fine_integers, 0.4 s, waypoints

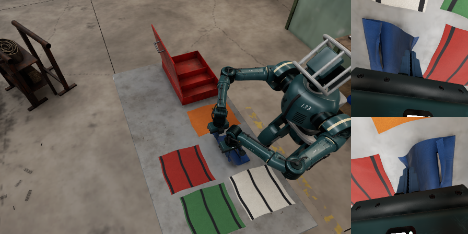R 510 -95 103, 0 -1 -100, -100 0 0, 2. L 508 43 109, 0 -1 -100, 100 -2 0, 2. Base. Camera 987 610 1319, -19 -59 -78, -94 34 -3
51032,-9494,10288,22142,-22202,59,171,50800,4292,10879,22350,21977,-17,165,0,0,0

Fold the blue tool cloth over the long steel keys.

45477,-9395,13709,22121,-22188,18,178,44962,4311,14479,22375,21997,-44,0,26,20,0
